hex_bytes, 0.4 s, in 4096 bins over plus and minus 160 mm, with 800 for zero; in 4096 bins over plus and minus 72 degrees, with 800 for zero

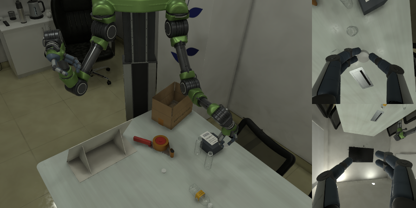R -373 653 1055, 72 38 -57, 57 14 81, 54, tips 0 -36 146, 12 35 147, -12 35 146. L 427 1123 1058, 0 100 2, 99 0 13, 21, tips 0 20 145, 12 -16 146, -12 -21 146. Base. Camera 2131, 1 62 78, 100 -2 0

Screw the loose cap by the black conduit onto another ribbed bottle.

8047FD7F98008008009218008008008008008008008008008B15EF8F47F37E081CF2E800800800800800800800800800800800800
